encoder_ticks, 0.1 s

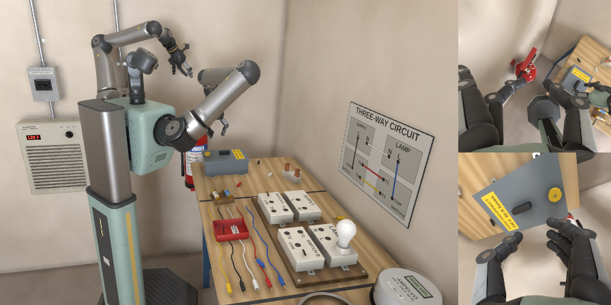R joints 137 28 -108 124 -70 24 64, 449 -87 196, 21 3 -98, -53 85 -9, 40, tips 0 -30 145, 23 28 147, 0 28 147, -23 28 147. L joints 166 35 -115 105 -77 36 -120, 498 172 457, 54 -9 -84, -15 -99 1, 27, tips 0 24 145, 23 -102 130, 0 -21 146, -23 -102 130. Torso joints 680. Base. Camera -701 -1109 721, 72 59 -38, 64 -77 2
3602,2367,824,3459,1248,2323,2773,40,0,-30,145,23,28,147,0,28,147,-23,28,147,3937,2446,739,3239,1168,2454,685,27,0,24,145,23,-102,130,0,-21,146,-23,-102,130,680,0,0,2048

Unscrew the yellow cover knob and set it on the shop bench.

3593,2350,820,3460,1256,2346,3074,40,0,-29,145,23,27,147,0,27,147,-23,27,147,3937,2447,739,3241,1168,2453,686,28,0,23,145,23,-103,129,0,-22,146,-23,-103,129,681,0,0,2048
